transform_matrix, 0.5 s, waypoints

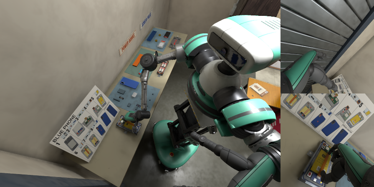R 456 -40 45, -2 3 -100, 83 -56 -3, 41, tips 15 9 117, 15 85 118, 6 44 74, -10 40 66, -21 40 59. L 333 321 686, 73 -55 -40, -61 -79 -3, 96, tips 15 12 123, 21 -106 124, 4 -106 125, -13 -107 122, -28 -104 102. Base. Camera 431 342 1000, -8 -55 -83, -98 17 -2
right matrix: 0.560 0.828 -0.016 0.456 0.828 -0.560 0.026 -0.040 0.013 -0.028 -1.000 0.045; gripper: 0.041; thumb: 0.015 0.009 0.117; index: 0.015 0.085 0.118; middle: 0.006 0.044 0.074; ring: -0.010 0.040 0.066; little: -0.021 0.040 0.059
left matrix: 0.298 -0.615 0.730 0.333 -0.273 -0.788 -0.552 0.321 0.915 -0.035 -0.403 0.686; gripper: 0.096; thumb: 0.015 0.012 0.123; index: 0.021 -0.106 0.124; middle: 0.004 -0.106 0.125; ring: -0.013 -0.107 0.122; little: -0.028 -0.104 0.102
base: 0.000 0.000 0.000

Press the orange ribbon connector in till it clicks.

right matrix: 0.585 0.811 -0.004 0.455 0.811 -0.585 0.020 -0.041 0.014 -0.015 -1.000 0.040; gripper: 0.040; thumb: 0.016 0.008 0.117; middle: 0.006 0.044 0.075; ring: -0.010 0.040 0.065
left matrix: 0.298 -0.615 0.730 0.333 -0.273 -0.788 -0.552 0.321 0.915 -0.035 -0.402 0.686
